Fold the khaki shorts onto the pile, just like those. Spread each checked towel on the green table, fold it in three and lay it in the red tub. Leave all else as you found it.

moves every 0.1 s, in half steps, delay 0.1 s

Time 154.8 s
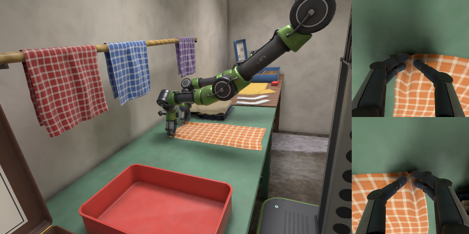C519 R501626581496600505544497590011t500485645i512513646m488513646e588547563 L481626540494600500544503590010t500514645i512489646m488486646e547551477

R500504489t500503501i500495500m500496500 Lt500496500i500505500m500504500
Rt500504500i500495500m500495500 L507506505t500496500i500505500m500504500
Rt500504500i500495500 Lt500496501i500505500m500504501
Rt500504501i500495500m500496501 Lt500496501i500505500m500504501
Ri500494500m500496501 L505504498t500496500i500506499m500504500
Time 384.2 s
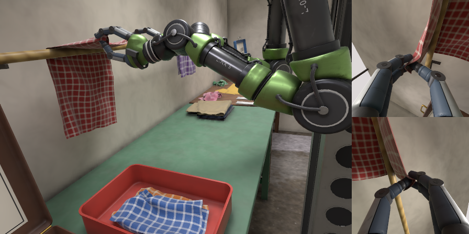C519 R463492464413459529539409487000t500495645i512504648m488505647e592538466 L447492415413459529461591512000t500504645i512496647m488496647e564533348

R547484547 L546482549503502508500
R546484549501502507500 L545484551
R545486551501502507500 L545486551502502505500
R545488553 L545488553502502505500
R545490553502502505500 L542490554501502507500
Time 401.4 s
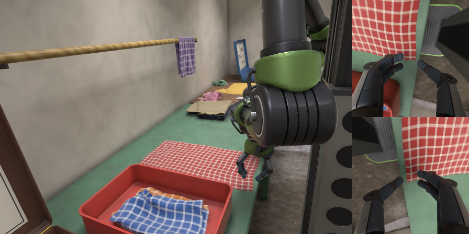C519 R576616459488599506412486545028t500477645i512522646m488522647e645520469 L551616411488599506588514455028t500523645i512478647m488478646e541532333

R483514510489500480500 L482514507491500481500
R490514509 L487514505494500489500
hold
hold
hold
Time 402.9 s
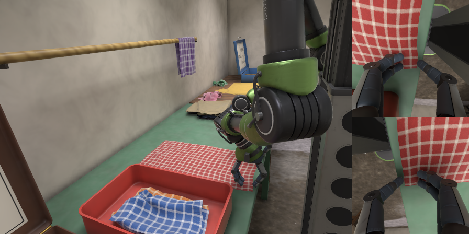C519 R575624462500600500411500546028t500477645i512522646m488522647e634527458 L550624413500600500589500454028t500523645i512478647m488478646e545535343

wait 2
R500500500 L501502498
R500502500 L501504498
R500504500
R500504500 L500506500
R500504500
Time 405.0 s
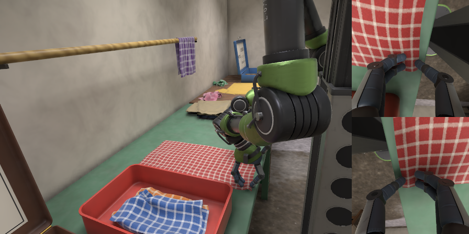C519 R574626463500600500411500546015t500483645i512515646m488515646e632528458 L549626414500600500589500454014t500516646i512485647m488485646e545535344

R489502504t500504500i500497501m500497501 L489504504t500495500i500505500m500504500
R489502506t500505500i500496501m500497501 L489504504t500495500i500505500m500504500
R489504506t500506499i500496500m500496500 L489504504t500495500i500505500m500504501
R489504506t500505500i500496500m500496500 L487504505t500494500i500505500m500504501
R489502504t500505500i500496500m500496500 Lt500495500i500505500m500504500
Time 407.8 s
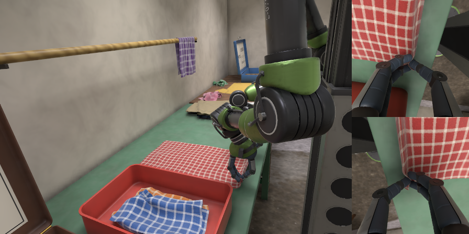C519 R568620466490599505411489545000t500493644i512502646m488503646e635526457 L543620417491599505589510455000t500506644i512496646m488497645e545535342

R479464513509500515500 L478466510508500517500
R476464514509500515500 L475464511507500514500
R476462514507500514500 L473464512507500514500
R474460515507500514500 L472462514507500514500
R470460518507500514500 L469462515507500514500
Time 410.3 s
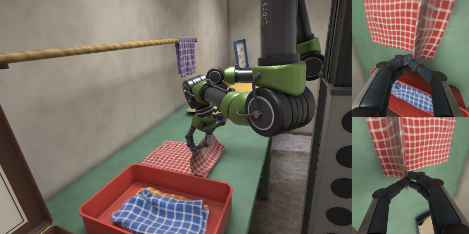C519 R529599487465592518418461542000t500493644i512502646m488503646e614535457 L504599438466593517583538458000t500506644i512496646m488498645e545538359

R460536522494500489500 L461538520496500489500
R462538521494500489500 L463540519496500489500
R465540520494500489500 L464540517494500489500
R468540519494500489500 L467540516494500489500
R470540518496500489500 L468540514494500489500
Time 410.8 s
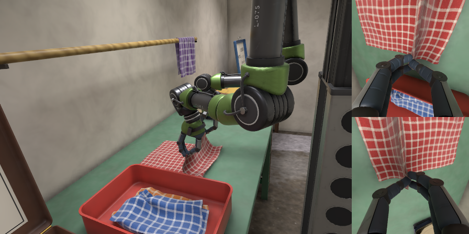C519 R521607491472595514415469543000t500493644i512502646m488503646e601537461 L496607442473595514585530457000t500506644i512496646m488497645e540538369

R471538516496500489500 L470540513495500491500
R474538515496500489500 L470540513495500491500
R474536515495500491500 L473538512495500491500
R476534515495500491500 L473536512496500489500
R476532514495500491500 L475532511495500491500
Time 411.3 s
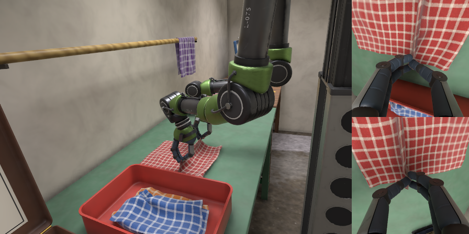C519 R515614494479597511414476544000t500493644i512502646m488503646e590538465 L490615445479597510587523456000t500506644i512496646m488497645e533537378

R476530514495500491500 L477532512495500491500
R479528513495498491500 L478530510495500491500
R482528512495498491500 L479528508495500491500
R483524510497500492500 L482524507497500492500
R485522509497500492500 L484522506496500494500
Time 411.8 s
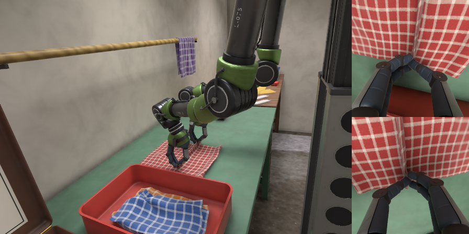C519 R511620496484598507412483545000t500493644i512502646m488503646e580537469 L486621447485599507588516455000t500506644i512496646m488497645e527535386

R490514507 L490516502
hold
hold
hold
hold
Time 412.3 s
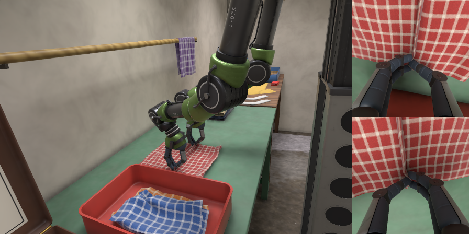C519 R509623497487599506412486545000t500493644i512502646m488503646e576537471 L484623448487599506588514455000t500505644i512496646m488497645e524534389

Rt500524485i500480489m500481489 L498500499t500476485i500520489m500518490
R498500504t500510493i500495495m500495495 L496500500t500491494i500506495m500504496
R497498503t500493500i500511500m500511500 Lt500509500i500490500m500488501
R494498504t500486502i500517501m500517501 L496498500t500516502i500484501m500483502
R495498502t500484503i500517501m500517502 L495498502t500517502i500484501m500483501
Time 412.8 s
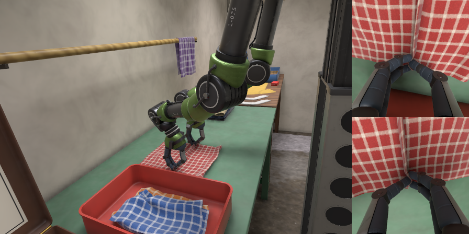C519 R509623498487599506412486545001t500490643i512508646m488508645e576537471 L484623448487599506588514455000t500509643i512492645m488492645e524533389

R495498502t500490502i500510501m500510501 L495498502t500510502i500490501m500490501
Rt500497500i500504500m500503500 L495498502t500503500i500497500m500497500
R495498502 L495498502
R495498502t500501500i500499500 L495498502t500499500
R495498502 L495498502
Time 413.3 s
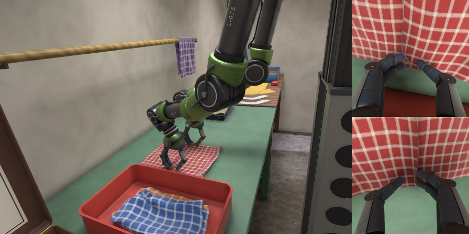C519 R507623498487599506412486545025t500478645i512521647m488520646e574537472 L482623449487599506588514455025t500522645i512480647m488480646e523533390

R492498503 L494498504
R491498505 L491498505
R488498508501500503500 L488498508502500501500
R485498509 L485496509
R485498509 L483496508
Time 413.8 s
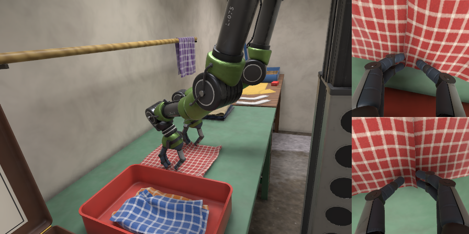C519 R505623500487599507412485545024t500479646i512520647m488520646e572536473 L480623450487599506588514455024t500521646i512480646m488480646e521532392

R483498510 L483496508502500501500
R480496511501500503500 L480496511503500503500
R477496512503500503500 L477494512
R475494513503500503500 L475494513503500503500
R475492513503500503500 L475492511503500503500
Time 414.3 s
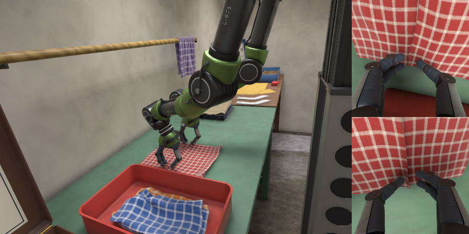C519 R501622502486599507412484545024t500479646i512520647m488520646e569535474 L476622452486599507588516455024t500521646i512480646m488480646e519531395

R478488510502500505500 L478488510504500506500
R486484507504500506500 L486482507503500508500
R495468502505500509500 L495468502504500511500
R505452498506500511500 L503454497506500511500
R514452493506500511500 L512452492506500511500
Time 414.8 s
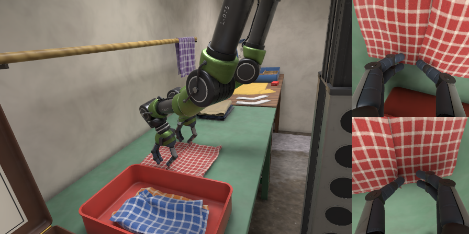C519 R498619504482598510413479544024t500479646i512520647m488520646e570536474 L473619454482598510587521456024t500521646i512480646m488480646e520532393

R520462489504500511500 L518462488505500509500
R528474486504500506500 L529476484
R537484481502500505500 L536484479502500505500
R548488475 L547488473
R555490470501500503500 L556490468501500503500
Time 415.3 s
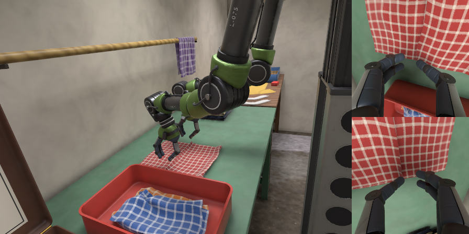C519 R502613502476596512414473544024t500479646i512520647m488520646e580537470 L477613452477596512586526456024t500521646i512480646m488480646e527535385

R564492465 L564492465
R566494464501500503500 L566494464501500503500
R565496463 L564496465
R561498466501500503500 L561498466
R557500470501500498500 L556500468501500498500
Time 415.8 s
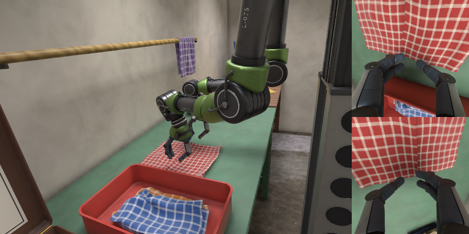C519 R514612495475596513415472544024t500479646i512520647m488520646e594538464 L489612445475596513585528456024t500521646i512480646m488480646e536538375

R553502473500500496500 L552502471500500496500
R549504474497500492500 L547504473499500493500
R546508475495500491500 L546508475495500491500
R543510477495500491500 L543510477495500491500
R543514477495500491500 L541514477495500491500
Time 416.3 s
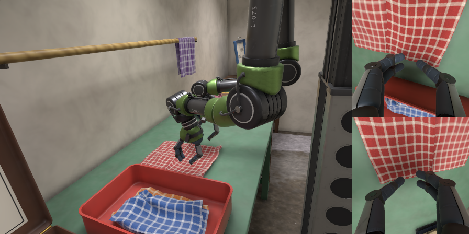C519 R524612490478597511414475544024t500479646i512520647m488520646e601537461 L499612440478597512586525456024t500521646i512480646m488480646e540538369

R542514479497500492500 L538514478495500491500
R539516480497500492500 L538516479497500492500
R537516481496500494500 L535516480497500492500
R534516482496500494500 L532516481496500494500
R529516484496500494500 L529516484496500494500
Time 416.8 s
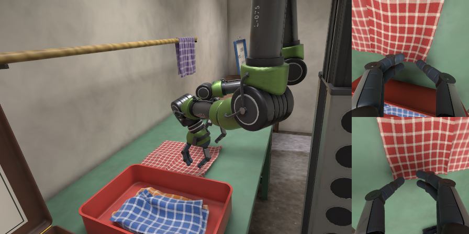C519 R532616486483598509412481544024t500479646i512520647m488520646e605537460 L506616436484598509588519456024t500521646i512480646m488480646e542538366

R525514487 L526514485498500495500
R519510491497500497500
R511504494499500497500
hold
hold
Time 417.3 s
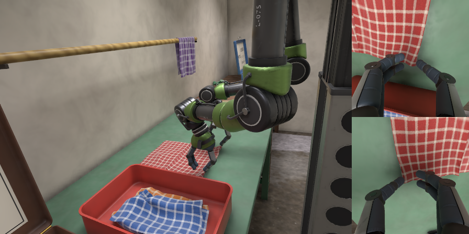C519 R536618484486599507412484545024t500479646i512520647m488520646e606536459 L510618434486599508588516455024t500521646i512480646m488480646e543538365

L503500499
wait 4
L503500497
hold
hold
hold
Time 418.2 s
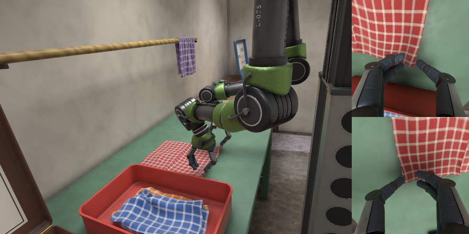C519 R536618484486599507412484545024t500479646i512520647m488520646e606536460 L510618434486599508588516455024t500521646i512480646m488480646e543538364

R504512500496502494500 L500510500494500493500
R507522499493502486500 L500520500491502485500
R509532500489502480500 L499530502489502480500
R506534501489502480500 L501532503489502480500
R506524501491502485500 L500524500491502485500
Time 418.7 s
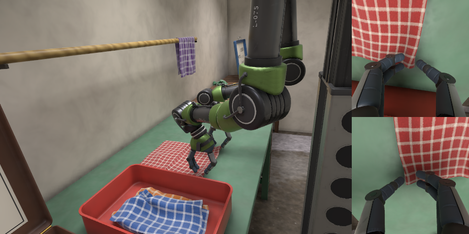C519 R537622484495600503411494546024t500479646i512520647m488520646e601537461 L511622434495600503589506454024t500521646i512480646m488480646e539538370

hold
R503504499
L503500499
hold
hold
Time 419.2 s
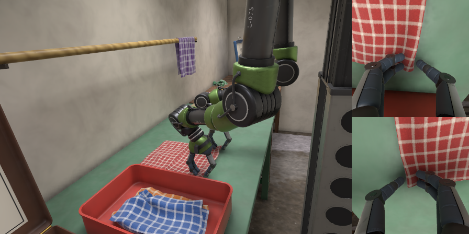C519 R538624484498600501412498547024t500479646i512520647m488520646e598538462 L511624434499600500588501453024t500521646i512480646m488480646e538538373

hold
L501502498
R503502499
R503504499 L503504499
L503506499
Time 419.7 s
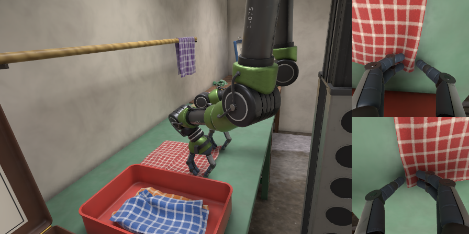C519 R538624484498600501412498547024t500479646i512520647m488520646e598538462 L511624434499600500588501453024t500521646i512480646m488480646e538538373

R501504498
R501504498 L501506498
R501506498 L500506500
L501506498
R501504498
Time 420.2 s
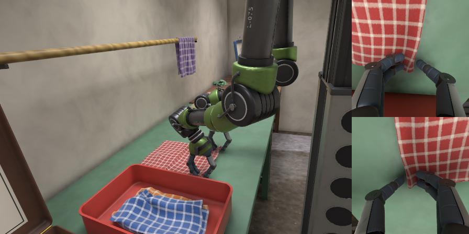C519 R537625484498600501412498547024t500479646i512520647m488520646e598538462 L511625434499600500588501453024t500521646i512480646m488481646e537538373

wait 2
Ri500501500
Rm500500501 Lm500499501
hold
Rt500504500i500497501m500497501 Lt500495500i500504501m500503501
R500500500t500505500i500496500m500495500 L497502501i500504500m500504500
R497502503t500505500i500495500m500495500 L495502502t500495500i500505500m500505500
R494502504t500505500i500495500m500495500 L492502503t500495500i500506500m500505500
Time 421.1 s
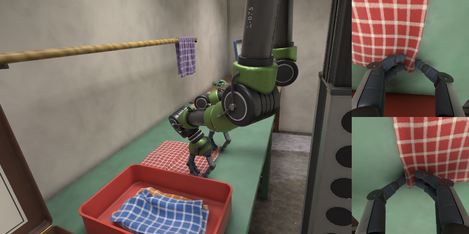C519 R537625484498600501412498547016t500483646i512516647m488516646e597538463 L510625434498600501588502453016t500516646i512484647m488484646e537538374

R491502505t500505500i500495500m500495500 L492502503t500495500i500505500m500504500
R491502505t500505500i500495500m500496500 L492502503t500495500i500505500m500504500
R491502505t500506500i500495500m500496500 L491502505t500494500i500505500m500504501
R489502506t500506499i500495500m500496500 L489504504t500494500i500505500m500504501
R489502506t500507499i500495500m500496500 L489504504t500498499i500505500m500505500
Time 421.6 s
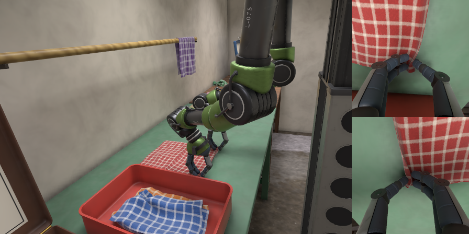C519 R535625485498600501412498547005t500488646i512510647m488511647e595538463 L508625435499600500588501453005t500512647i512491647m488489647e536537375

Rt500502499i500494500m500495500 L492504503i500506500m500506500
Ri500494500m500495500 Li500506500m500506500
Ri500493499m500495500 Li500506500m500506500
Ri500493499m500495500 Li500503500m500501500
Ri500498499m500494500 Lt500484493i500509495m500509495
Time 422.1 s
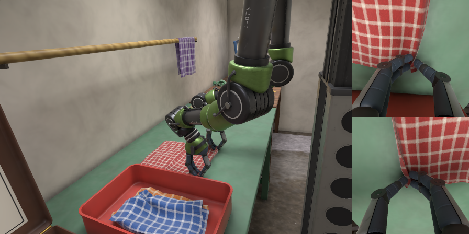C519 R534625486498600501412498547002t500486647i512506648m488506647e594538464 L507625436499600500588501453002t500515647i512498647m488494647e535537376

Rt500509496i500494497m500495497 Lt500473486i500517490m500518490
Rt500521490i500485492m500487493 Lt500466480i500522486m500524486
Rt500530482i500477487m500480488 Lt500468480
Rt500531480i500476486m500479487
Rt500530482
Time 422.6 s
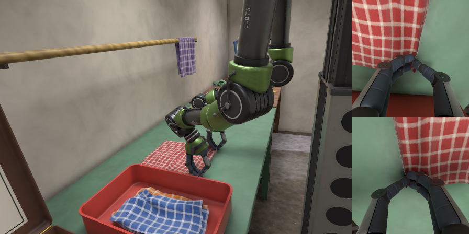C519 R534626486498600501412498547000t500491644i512502645m488502645e594538464 L507626436499600500588501453000t500512645i512498646m488496646e535537376

Rt500529482i500478487
hold
R500498500 L501500498
R497492501503500503500 L496494498502500505500
R492482503505500509500 L493484501504500511500m500522488
R489472506509500515500 L489474504508500517500t500469481
R486466507511500520500 L486466507511500520500
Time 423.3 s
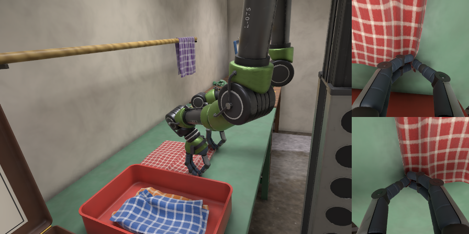C519 R533624487495600503412494547000t500491644i512502645m488502645e596538463 L506624436495600502588506453000t500512645i512498646m488496645e536538374

R483462510514500524500 L483462508514500524500
R480458511513500525500 L478458510515500524500
R475456513514500524500 L475456511514500524500
R472454514511500520500 L472454514513500521500
R469454517511500520500 L469454515509500519500
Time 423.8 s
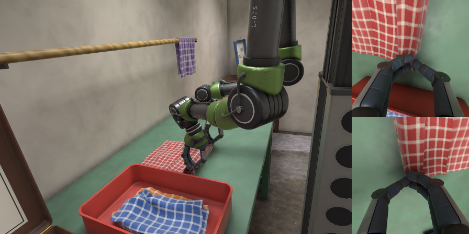C519 R528616489479597511414477546000t500491644i512502645m488502645e602537461 L501616439479597511586523455000t500512645i512498646m488496645e540538368

R466452518509498519500 L468452519509500519500
R466452518510498517500m500480488 L466452518509500519500
R463454519510500517500 L465454520510500517500
R461456518510500517500 L463456519508500517500
R461458520508500517500 L461458520509498515500
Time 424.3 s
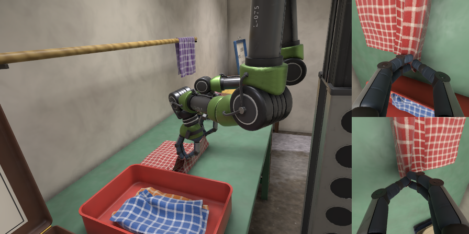C519 R520606493468593517418464543000t500491644i512502645m488501645e603537460 L494607443468593517582536457000t500512645i512498646m488496645e541538367

R458462521507500514500 L460462522507498514500
R458464521506500511500 L460464522506500511500
R458468521505500509500 L460468522504500511500
R460470522505500509500 L461470520503500508500
R461474520 L461474518503500508500
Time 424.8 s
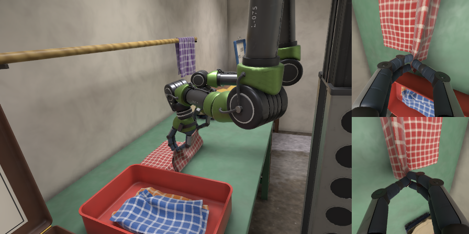C519 R512600497461590520421456542000t500491644i512502645m488501645e600537462 L486600447461590520580544458000t500512645i512498646m488496645e539538370

R466476518504500506500 L464478517504500506500
R467480516 L469480517504500506500
R472484514502500505500 L472484514502500505500
R481488509
L489494504
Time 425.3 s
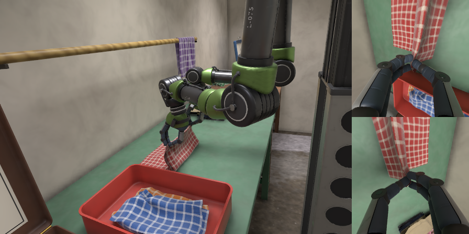C519 R505596501458588522422452541000t500491644i512502645m488501645e595538463 L479596451458588522578548459000t500512645i512498646m488496645e537538374

L497496501
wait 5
R503500499
hold
hold
R494502504501498498500 L492502503
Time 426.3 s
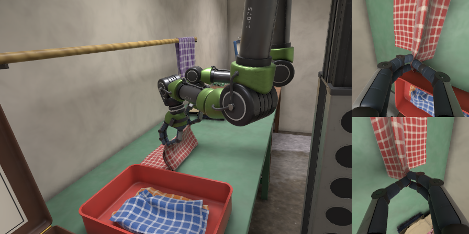C519 R505596501457588522422452541000t500491644i512502645m488501645e595538463 L479596451457588522578548459000t500512645i512498646m488496645e536538374

R483506508499498497500 L483506508499498497500
R472510514500498496500 L474510515500498496500
R464514517498500495500 L468514519498498495500
R459518519497500492500 L462518522498500495500
R456520520497500492500 L460520522497500492500
